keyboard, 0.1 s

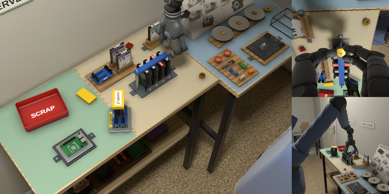R 96 1044 1041, 0 100 1, 57 1 -82, 15, tips 0 -20 158, 15 17 161, -15 17 161. Camera 1170, 0 79 61, 100 0 0

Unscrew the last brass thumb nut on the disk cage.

> q11 x15
